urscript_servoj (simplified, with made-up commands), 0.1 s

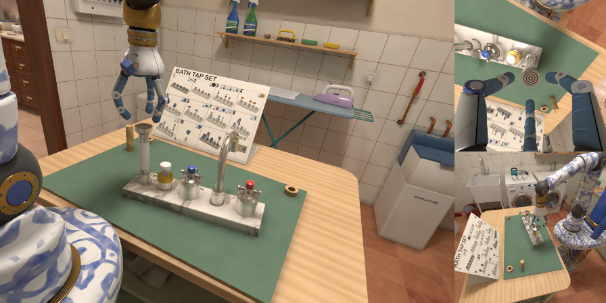R joints -12 0 -1 114 0 66 -73, 400 68 234, 0 -1 -100, 10 99 -1, 59, tips 0 -38 147, 33 19 147, -33 19 146. Torso joints 539. Base. Camera -48 -334 440, 84 33 -44, 42 -90 13
servoj([-0.2114, 0.0087, -0.0111, 1.9873, -0.0043, 1.1512, -1.2661])
rq_move(148)
set_thumb([0.000, -0.038, 0.147])
set_index([0.033, 0.019, 0.147])
set_middle([-0.033, 0.019, 0.146])
set_torso([0.539])
set_base([0.000, 0.000, 0.0000])

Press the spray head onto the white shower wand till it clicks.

servoj([-0.2089, 0.0483, -0.0101, 1.7934, -0.0035, 1.3058, -1.2682])
rq_move(135)
set_thumb([0.000, -0.044, 0.147])
set_index([0.038, 0.022, 0.147])
set_middle([-0.038, 0.022, 0.146])
